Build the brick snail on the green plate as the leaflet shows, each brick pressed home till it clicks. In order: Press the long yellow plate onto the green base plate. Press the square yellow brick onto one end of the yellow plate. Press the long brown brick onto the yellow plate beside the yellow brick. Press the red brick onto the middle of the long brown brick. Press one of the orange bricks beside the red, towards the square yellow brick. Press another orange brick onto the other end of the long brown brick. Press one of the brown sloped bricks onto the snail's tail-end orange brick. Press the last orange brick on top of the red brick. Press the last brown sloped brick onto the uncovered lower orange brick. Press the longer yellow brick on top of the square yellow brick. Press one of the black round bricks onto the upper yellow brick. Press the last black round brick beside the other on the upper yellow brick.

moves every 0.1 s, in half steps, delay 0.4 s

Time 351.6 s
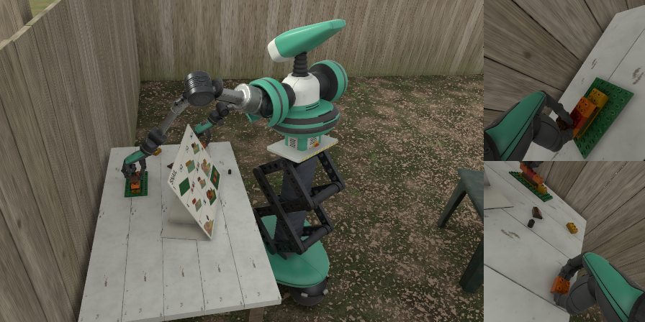C533 R464743654500600500402500482026t515523624i523563625m506564625r490543556l478542551e566685689 L400729560498598479600500494014t515471624i523453624m507431626r490457556l478458551e472618539

Lt501473490i499494501
Lt499474490i499494500
Li500494500
Li502494500
Lt498475490i505490502
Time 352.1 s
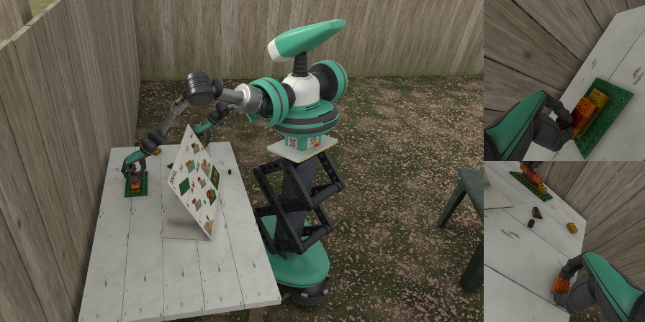C533 R464743654500600500402500482026t515523624i523563625m506564625r490543556l478542551e566685689 L400729561498598479600500494016t516470623i523447625m505431626r490457556l478458551e472618539

hold
hold
Li503487502
Li502487502
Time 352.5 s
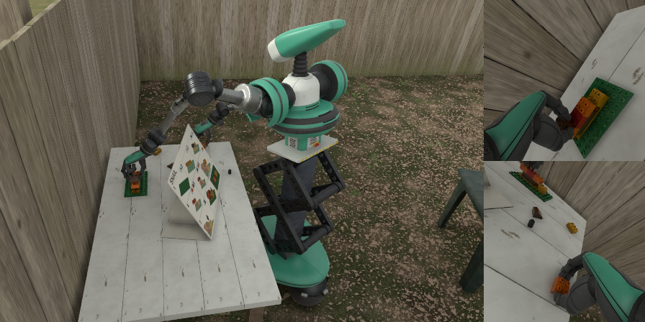C533 R464743654500600500402500482026t515523624i523563625m506564625r490543556l478542551e566685689 L400729560498598479600500494018t517469623i524442624m505431626r490457556l478458551e472618539

Li502487501
Li497493499
Li496492499
Rt505531490i497480492 Li496491499
